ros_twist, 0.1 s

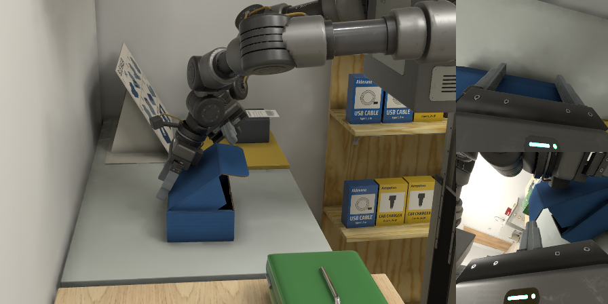R 480 -53 1030, -6 99 -13, 75 -4 -65, 0. L 644 23 947, 46 -2 -89, -4 -100 0, 100. Camera 644 1407 1515, -10 -94 -33, -99 10 1

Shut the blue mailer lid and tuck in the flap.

right_twist: {linear: {x: -0.015, y: 0.083, z: -0.022}, angular: {x: -0.03, y: -0.10, z: -0.33}}
right_gripper: {position: 0.000}
left_twist: {linear: {x: 0.000, y: 0.000, z: 0.000}, angular: {x: 0.00, y: 0.00, z: 0.00}}
left_gripper: {position: 0.100}
